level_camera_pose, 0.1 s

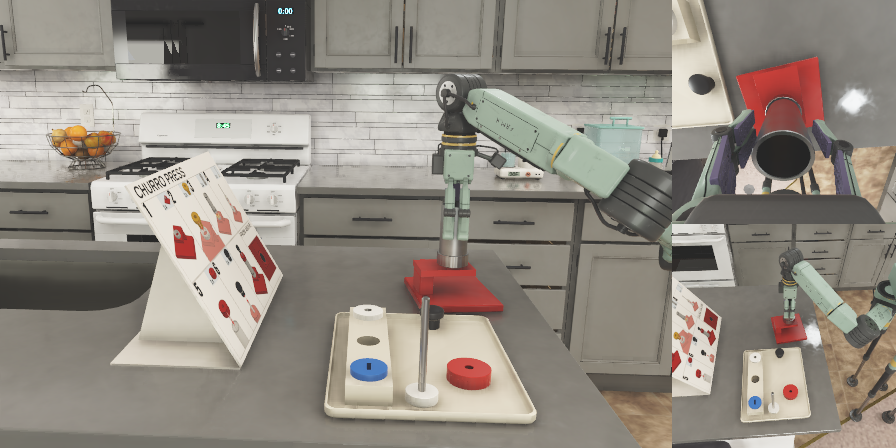R 225 259 1090, 0 100 0, 14 0 99, 73. Base. Camera 400, 0 23 97, 100 -1 0
R556565523500600500514500599073 B500500500

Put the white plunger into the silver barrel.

R556563523500600500514500599073
